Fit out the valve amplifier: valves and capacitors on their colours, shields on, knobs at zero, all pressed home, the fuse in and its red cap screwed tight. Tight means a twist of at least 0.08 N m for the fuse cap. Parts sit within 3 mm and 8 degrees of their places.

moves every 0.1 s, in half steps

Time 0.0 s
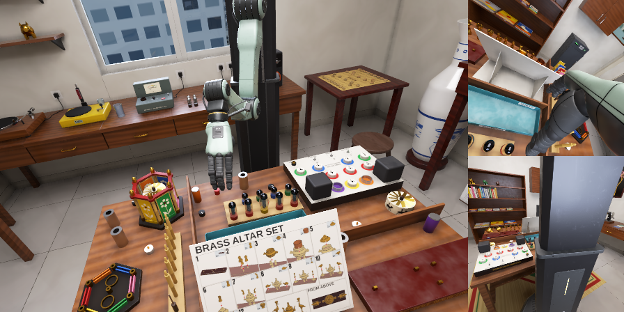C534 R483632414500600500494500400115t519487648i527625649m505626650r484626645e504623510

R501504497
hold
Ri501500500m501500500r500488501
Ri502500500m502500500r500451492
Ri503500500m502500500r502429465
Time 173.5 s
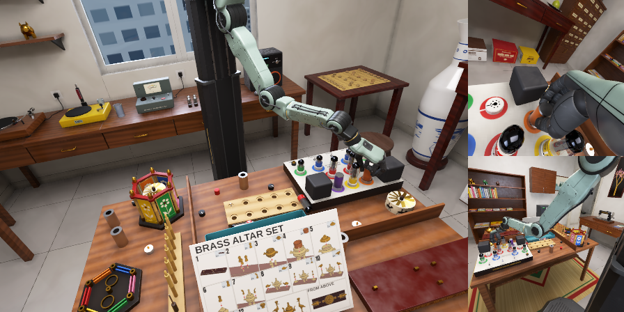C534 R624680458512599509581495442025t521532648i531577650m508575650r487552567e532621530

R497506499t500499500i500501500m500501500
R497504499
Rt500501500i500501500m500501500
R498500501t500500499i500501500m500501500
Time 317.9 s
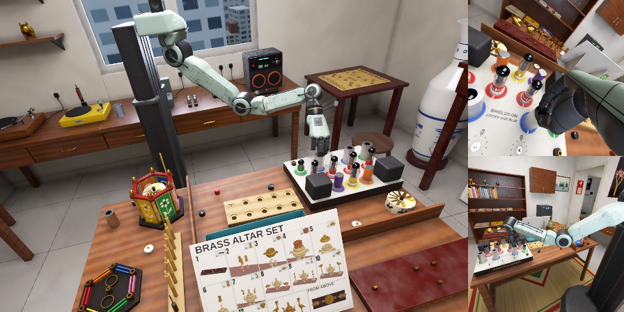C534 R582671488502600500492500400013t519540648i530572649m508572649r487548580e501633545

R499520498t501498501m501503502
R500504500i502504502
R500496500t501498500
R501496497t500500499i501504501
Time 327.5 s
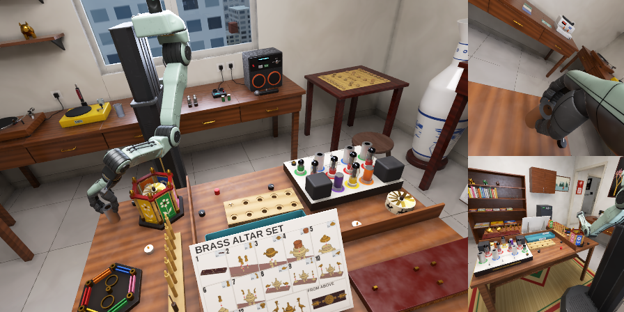C534 R358678428500600500402500518034t519529648i531583650m508583649r487550571e410645506

R582454450500468500500t502525493m500489496r500501497
R583454452500468500500i498486496
R588454456500470500500t503527492i498485496m500488495r500501498
R588454460500472500500
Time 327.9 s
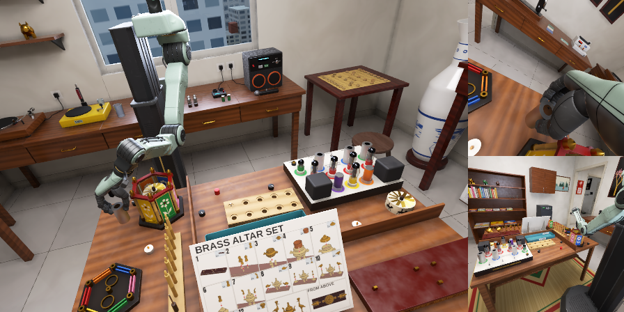C534 R376667417500600500400500494034t519529648i531582650m508582649r487551568e418643502

R589456462500472500500t503529492i498485496m500487496
R590454466499472498500t503531490i498484495m500487495r500501500
R591456472499472498500
R592456474500474500500t503532490i498483495m499486495
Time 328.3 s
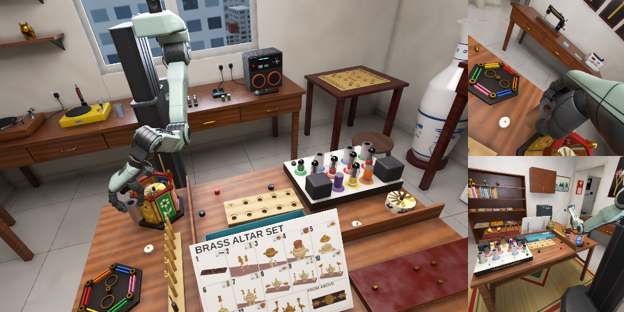C534 R396656410500600500404500472034t519529648i531582650m508582649r487552567e427639498

R594456477500474500500
R596462481499474498500
R600474483499474498500
R604486488500474500500
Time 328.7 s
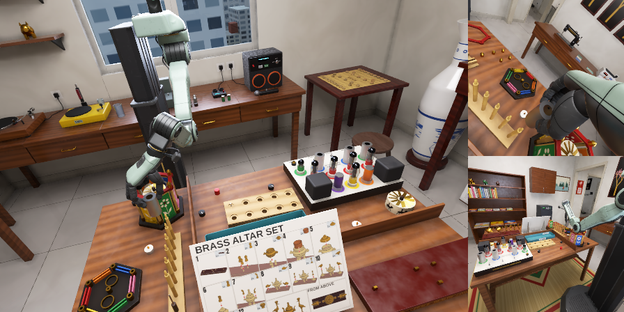C534 R417648405500600500411500454034t519529648i531582650m507582649r487552568e436636496

R606498491500476500500
R606506496499476498500
R606508500501476497500
R607510505502476499500
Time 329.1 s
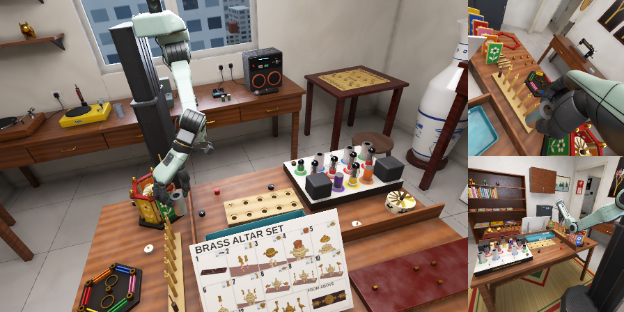C534 R441648404500600500422500438034t519529648i531582650m507582649r487552568e446636498

R607510509500476500500
R607510514500478500500
R607508518499478498500
R604508522499478498500
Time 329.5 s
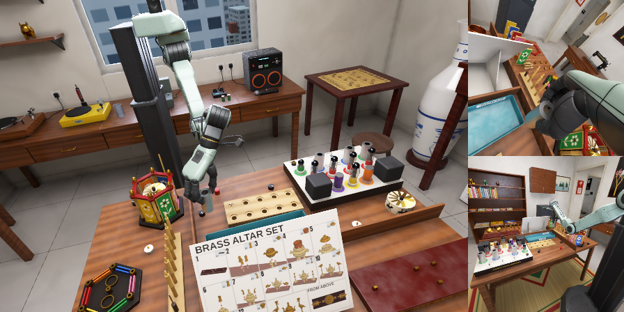C534 R465649407500600500434500425034t519529648i531582650m507582649r487552568e456636501

R603510527500480500500
R601510532500482500500
R600510535502482499500
R599508538501482497500
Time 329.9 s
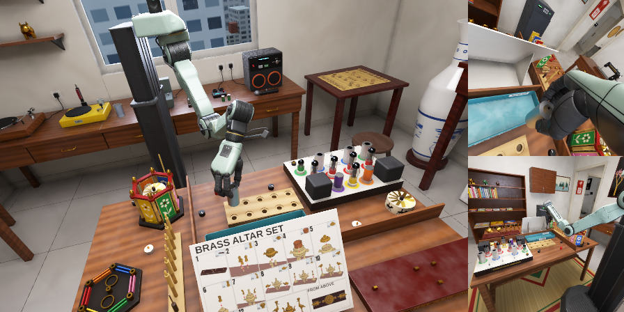C534 R487651414499600500446500416034t519529648i531582650m507582649r487552568e465637507

R599508542499482498500
R596510549500482500500
R593508552500484500500
R591508556502484499500
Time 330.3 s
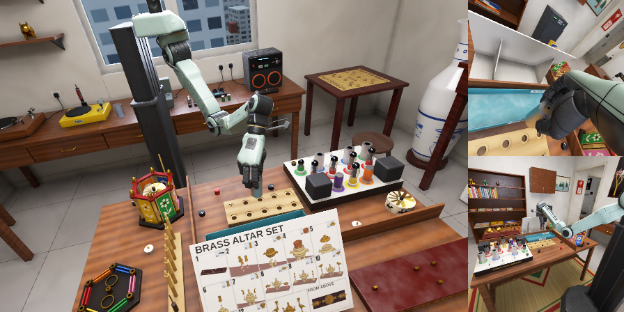C534 R506652424499600500457500410034t519529648i531582650m507582649r487552568e473638514

R589510557502484499500
R586510561500486500500
R583510567500488500500
R580510571502488499500
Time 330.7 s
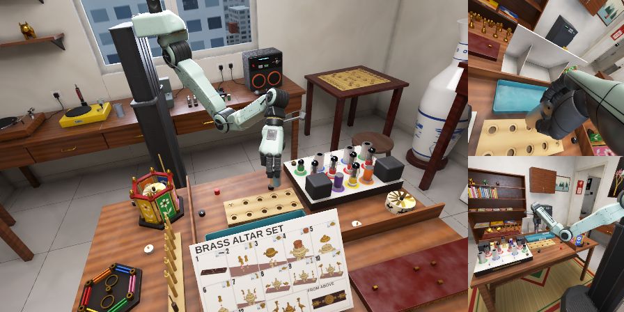C534 R527653439499600500468499405034t519529648i531582650m507582649r487552568e481639521

R577510572502488499500
R574510576499488498500
R572510580500488500500
R568508582502490499500
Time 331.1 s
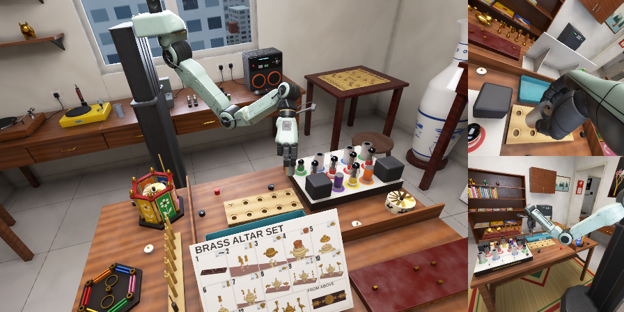C534 R543655457500600499477499403034t519529648i531582650m507582649r487552568e487640531

R563510584502490499500
R558512585500492500500
R552512581500492500500
R540512567
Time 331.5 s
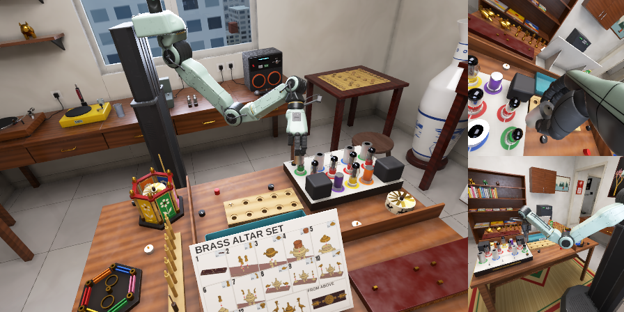C534 R556656476500600499484499401034t519529648i531582650m507582649r487552568e491642541

R526512545502496499500
R516508521
hold
hold
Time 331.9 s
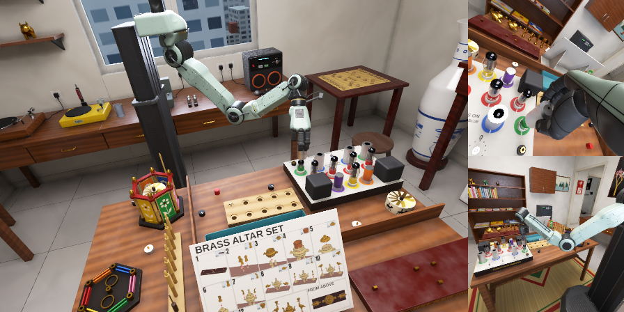C534 R560657484500600499485499401034t519529648i531582650m507582649r487552568e492642543

R496504488
hold
R496506488503500501500
R497508490504500500500
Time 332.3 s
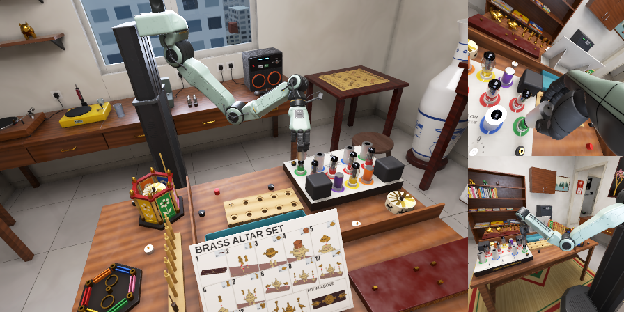C534 R559658482500600500485500401034t519529648i531582650m507582649r487552568e491642542

R499516494504500498500
R502528499
R505542502
R506556503
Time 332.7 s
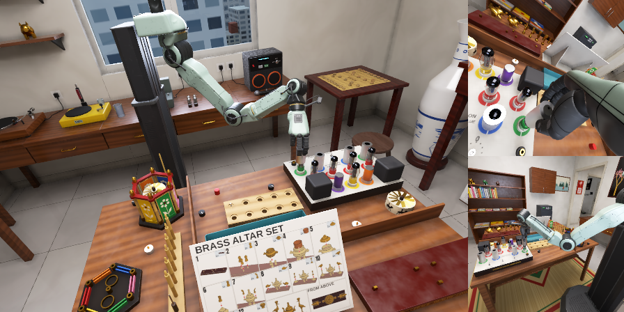C534 R559663481501600502485502401034t519529648i531582650m507582649r487552568e489644543

R504560503
R504552500
R504542500
R502532499
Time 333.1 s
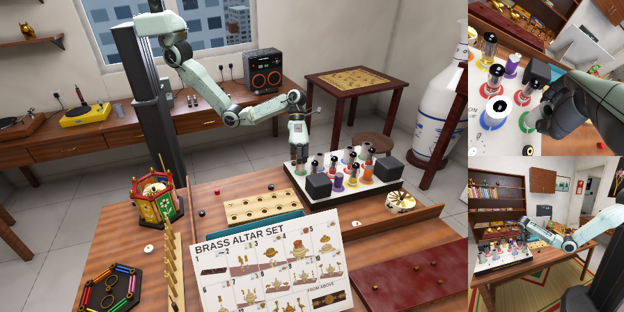C534 R559674482501600502485502401034t519529648i531582650m507582649r487552568e487647544

R501524497
hold
hold
hold
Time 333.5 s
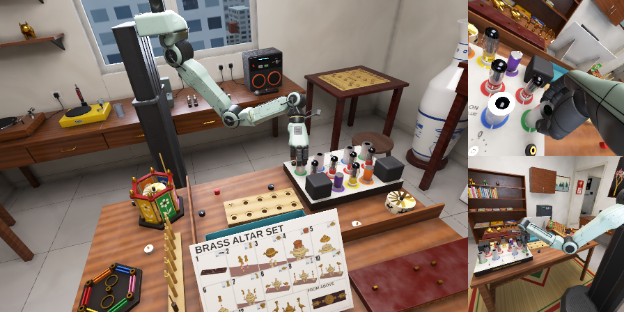C534 R559676482501600502485502401034t519529648i531582650m507582649r487552568e486648545

hold
hold
hold
R501506493
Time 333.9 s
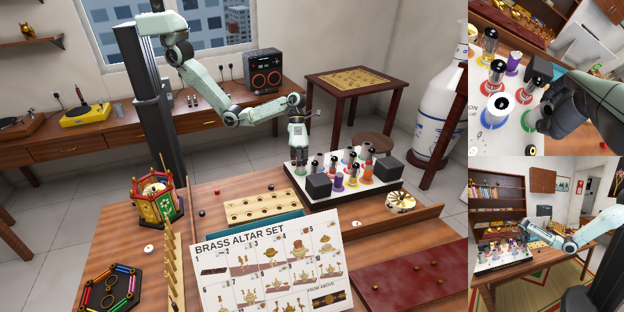C534 R559676482501600502485502401034t519529648i531582650m507582649r487552568e485648544

R500506491
Rt505532490m500486495
hold
hold
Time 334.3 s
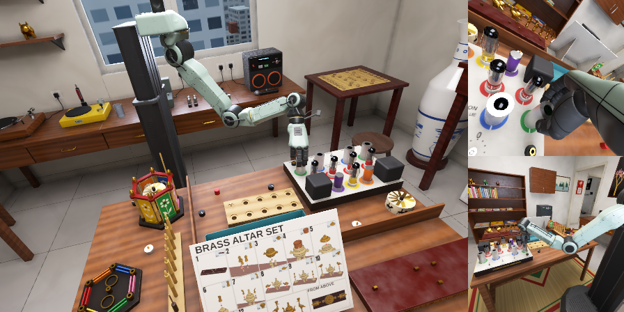C534 R559677482501600503486503401034t519529648i531582650m508582650r487552568e485647544

R500514496
R500520496
R502516495
R500514496
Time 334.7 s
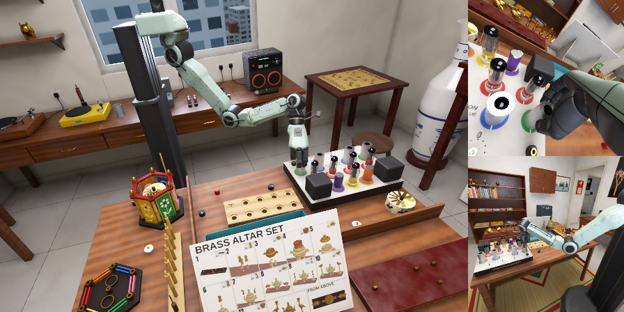C534 R559678481502600503486503401034t519529648i531582650m508582650r487552568e485648544

hold
hold
R499510494t502517496i499491498m500493498
R499506494t500501500i500500501m500499500
Rt500499500i500501500m500501500
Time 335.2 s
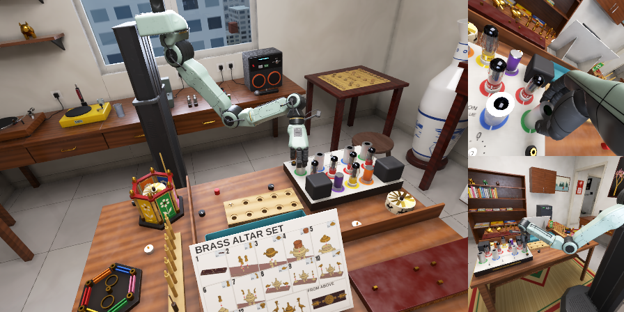C534 R559678481501600503486503401037t519527649i531583650m508582650r487552568e485648544

R500506496
R501502497t500501500i500501500m500501500
R502494499500500500500t500501500i500502500m500502500
R502472499t500496500i500505500m500505500r500500501
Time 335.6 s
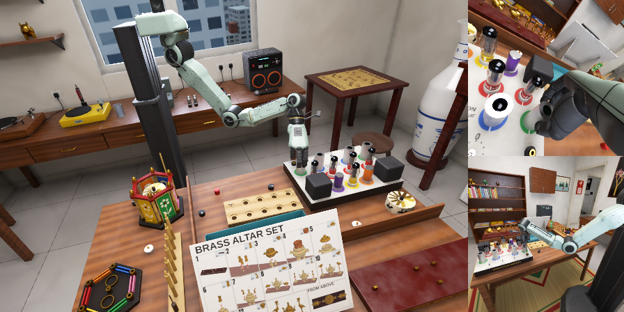C534 R559676481501600502485503401040t519526649i531585650m508584650r487552568e485648544

R502456499t500495500i500506500m500506500r500498505
R502470499t500496500i500504500m500504500r500499506
R503492496t500499500r500499506
Rr500499506
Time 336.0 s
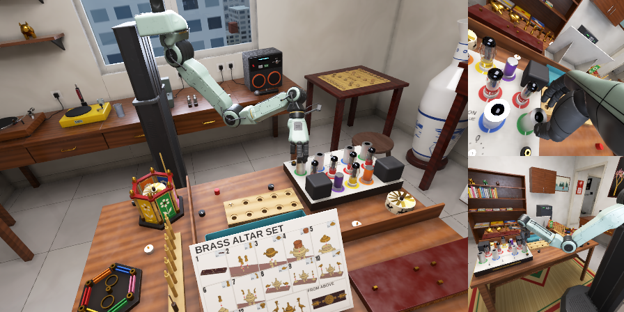C534 R559670481501600502485502401048t519522649i531589650m508589650r487551574e487646543

Rr500498505
Rr500498504
Rr500499503
R501504502
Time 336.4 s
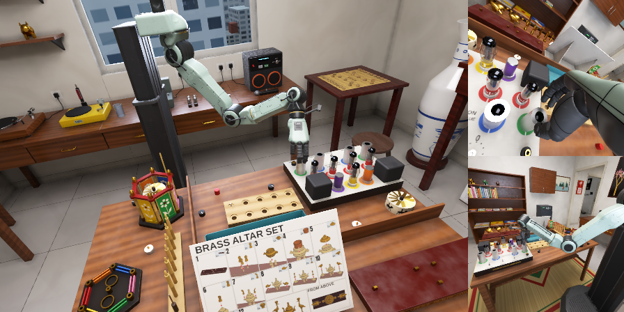C534 R559670481501600502485502401048t519522649i531589650m508589650r487548579e487646543

R502504504
hold
R502502499
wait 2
Rt501503500i500497500m500497500
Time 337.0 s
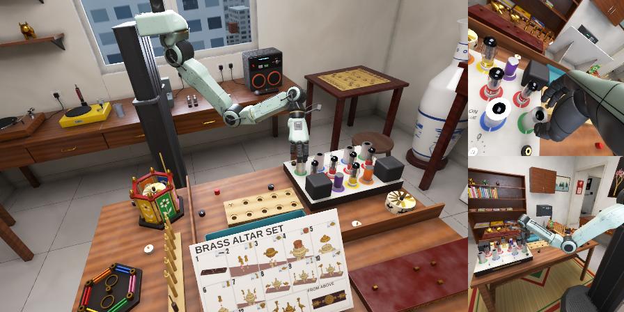C534 R559670482501600502485502401048t519522649i531589650m508589650r487548580e487646543

Rt501507500i500494500m500494500
Rt500510500i500491500m500491500
Rt500511500i500489500m500490500
Rt500511500i500489500m500490500
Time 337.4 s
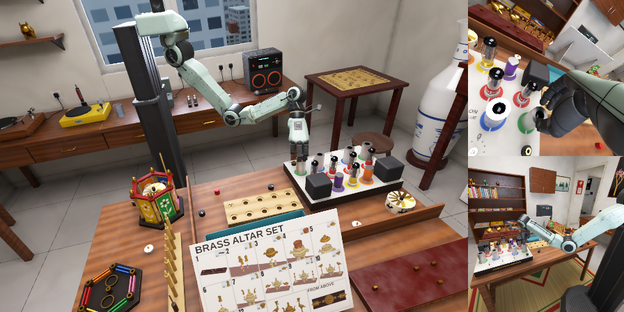C534 R559670482501600502485502401027t519533649i531579650m508579650r487548580e487646543

Rt501507498i499495499m500496499r500500499
Rt500499500i500499500m500499500r500500499
Rt499500500i500499500m500498500r499500500
Rt500503499i500498499m500497499r500500501
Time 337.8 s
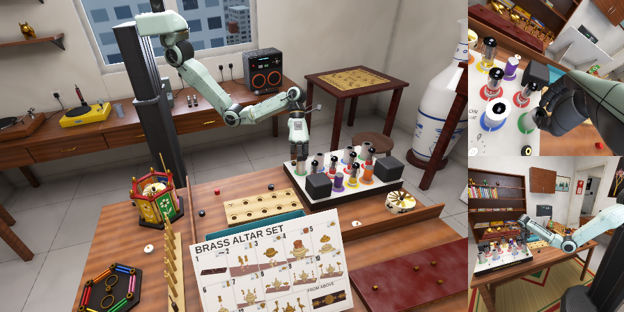C534 R559670482501600502485502401020t519536649i531575650m508575650r486548579e487646543

Rt502523492i498488496m500489495r500500498
Rt500501500i500499500m500499500r501500500
Rt500501500i500501500m500500501
Rt501508498i499497499m500496499r500500498
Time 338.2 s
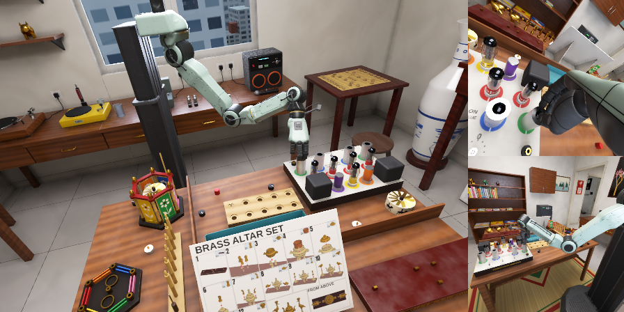C534 R559670482501600502485502401009t520544647i530571649m508571649r487548579e487646543

Rt500495502i500502501m500502501r500500501
R502506499t500501500i500499500m500499499r499500500
R505508504498500501500t499489503i501505502m500505502r500500502
R506512508495500503500t499494502
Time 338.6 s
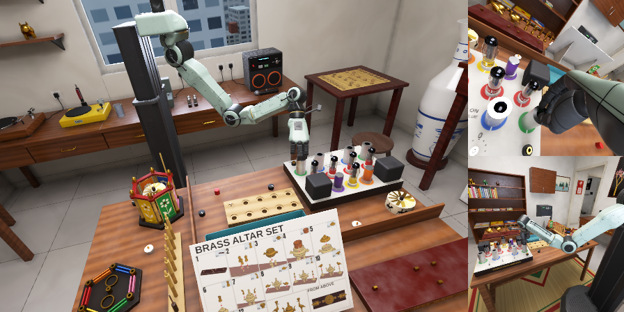C534 R559671483501600501485501401009t520543647i530571649m508571649r487548579e487646544

R505518504
R503528501m500501501
R502540499t500496501
R501550497i501502501m500501501
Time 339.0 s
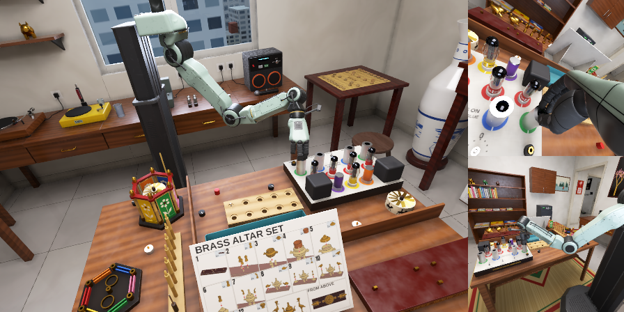C534 R560671483502600499485499401011t519543648i530572649m508572649r487548580e487646545

R501556497t500495501i501503501m500502501
R502562499t501494502
R502564499t501494502
R502558499t501493503m501503502
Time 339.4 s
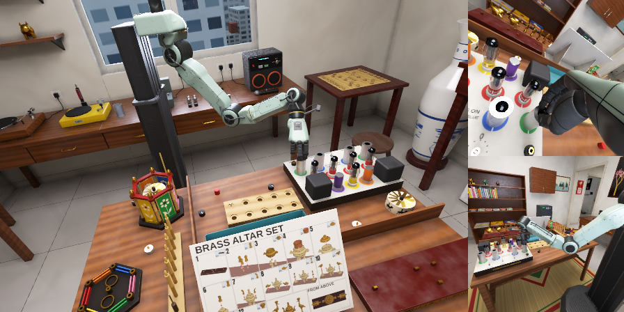C534 R560671483503600499485499401011t519542647i530572649m508572649r487548580e487647545

R502544499i501504502
R502526499t501492503
R504508498t501491502
R502498499t501490502i501505501
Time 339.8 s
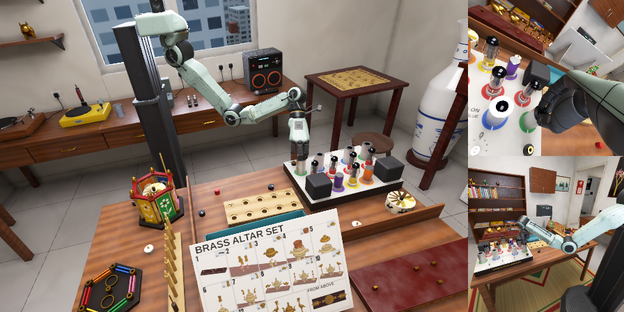C534 R560671483500600500485500401018t520537650i531573651m509574650r487548580e487646544

R502496499t500494501m500502501
Rt500502499i500501500m499500500
Rt499505499i500498499m499499499
Ri499497499
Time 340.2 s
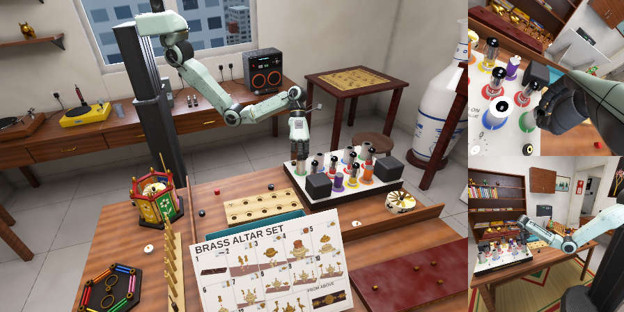C534 R560670483500600500485500401018t520537649i531575650m508574650r487548580e488646544

R501504497m500499499
Rt500502500m500499500
R490502494t500505500i500496500m500496500
R478504489499498503500t500506500i500495500m500495500
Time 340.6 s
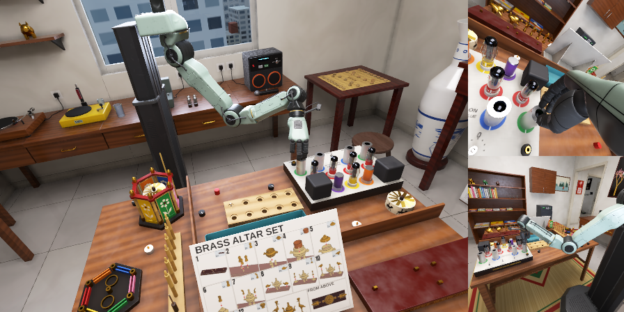C534 R558670483500600500486500401012t519541649i531572650m508572650r487548580e487646544

R453508480497496504500i500495500m500495500
R426514471495494503500t501506498i500497499m500497499
R410520466494492506500t500501500i500499500m500499500
R404524465494492506500i500499500
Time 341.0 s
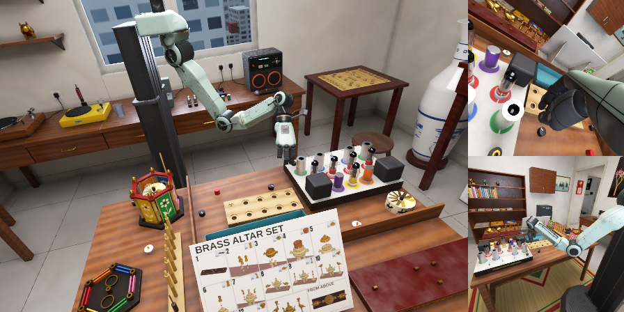C534 R541672476497600496491495401003t520546648i531568650m508568650r487548580e476654545

R403528463494492506500m500499501
R404528465495492507500m500499500
R404526465493494508500
R405528466493494508500
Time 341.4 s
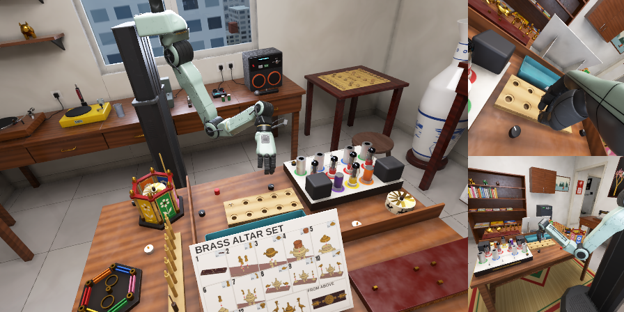C534 R518677468493599491497490401003t519545649i531567650m508567650r487548580e460662548

R408528467495492507500
R408526467495492507500
R407526470493492508500
R408528472493492508500
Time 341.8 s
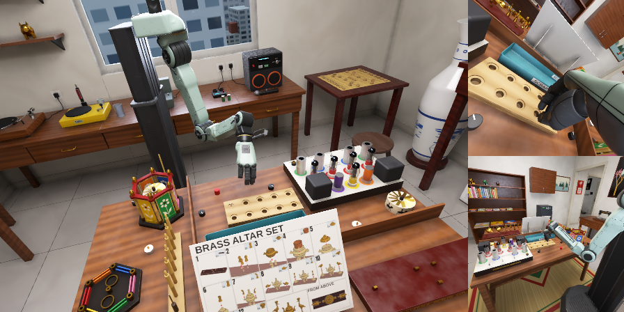C534 R496683460489598486504487401003t519545649i531567650m508567650r487548580e446667553

R408526472492494506500
R406526468492494506500
R403528463493492508500
R402528461493492508500
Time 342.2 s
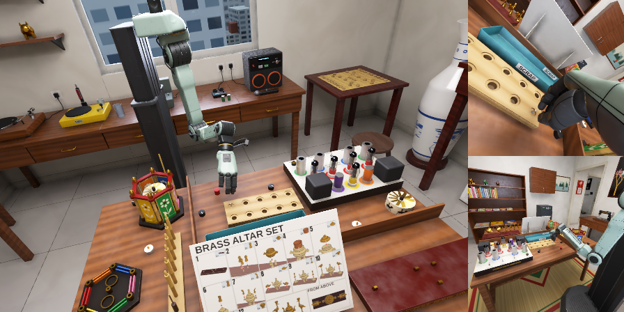C534 R474688452485597481511482402003t519545649i531567650m508567650r487548580e435670559

R403526463495494507500
R404526465495494507500
R408526467493492508500
R412524470493494508500
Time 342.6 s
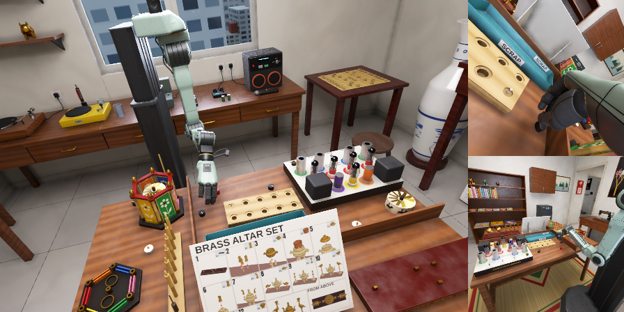C534 R453693444481595476518479404003t519545649i531567650m508567650r487548580e430671564

R428522475495496507500
R454516481
R479510491499498503500
hold
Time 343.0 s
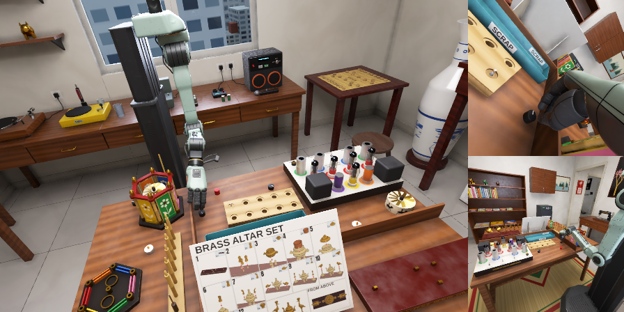C534 R443695441479594474520478405003t519545649i531567650m508567650r487548580e428671565

R502502499
hold
hold
R504512498
R505522497
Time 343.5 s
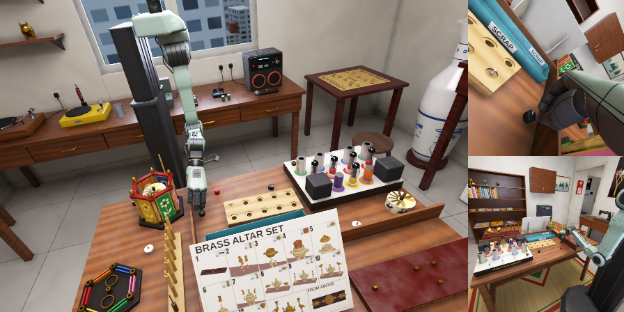C534 R443696441479594474520478405003t519545649i531567650m508567650r487548580e428671565

R505526497
R504524498
R502520499
R502514499
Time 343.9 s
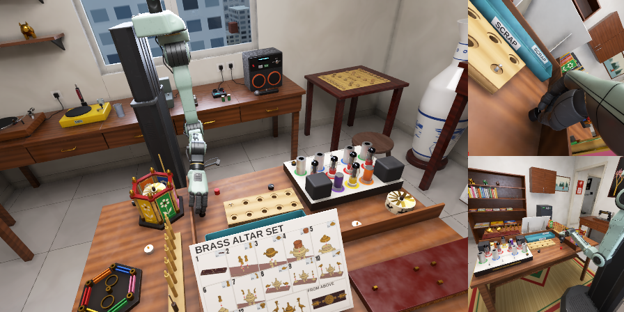C534 R444700440479594474520478405003t519545649i531567650m508567650r487548580e428671566

R508510502
R516510505t501499500
R522510507
R523508508
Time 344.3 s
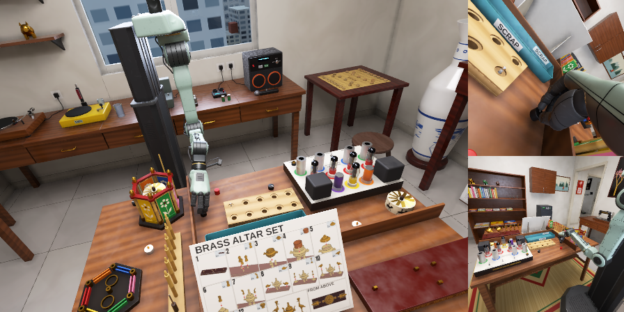C534 R446701441479594473520478405002t517547648i531568650m508567650r487548580e428671566

R522508507t503497500
R523508506i500499500
R518506504t504497501
R508500502500500500500t503496501
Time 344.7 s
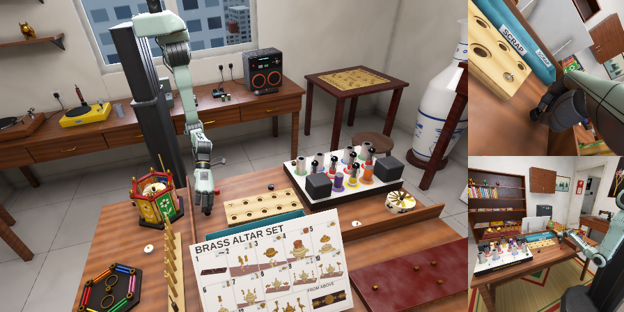C534 R450701443479594474520478405003t518546648i531567650m508567650r487548580e429671566

R503490501t502501500i500498499m500498499r500500499
R503480501t500500501i500500499m501500500r499500500
R502482499t499501500i500501500r499500500
R504494498i500501501m500501501r500500501
